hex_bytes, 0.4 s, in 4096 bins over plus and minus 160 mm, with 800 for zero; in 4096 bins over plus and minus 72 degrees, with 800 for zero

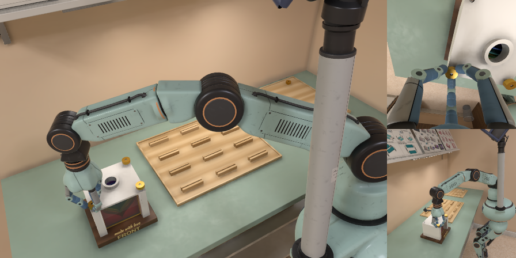R -304 718 586, 0 100 0, 98 0 21, 20, tips 0 -17 147, 15 8 147, -16 9 147. Base. Camera 876, -2 62 78, 100 4 0

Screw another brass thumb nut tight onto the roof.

7FA80380480080169DC7E8007678128AD84782276686E820800800800
